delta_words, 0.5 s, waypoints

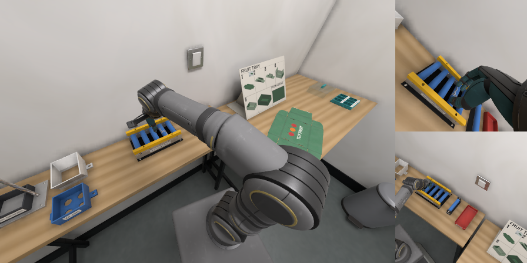R -176 367 370, 0 100 0, -55 0 84, 26, tips 13 20 104, 18 59 105, 3 59 106. Camera 507, 0 73 69, 100 0 0

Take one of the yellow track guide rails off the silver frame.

R down 26 open 1t500500500i500501500m500500500
